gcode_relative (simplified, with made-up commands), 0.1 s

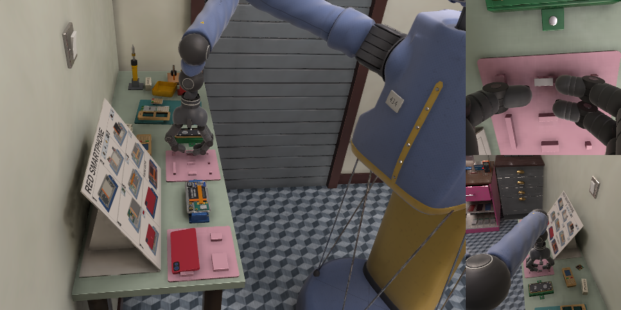R 652 -385 25, 2 0 -100, -93 36 -2, 23, tips 0 -24 159, 15 22 160, -15 22 160. Camera 997 709 800, -35 -75 -56, -92 38 7

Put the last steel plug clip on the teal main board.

G91 G1 X-0.1 Y0.0 Z-1.9 A0.0 B0.0 C0.0 S23.1
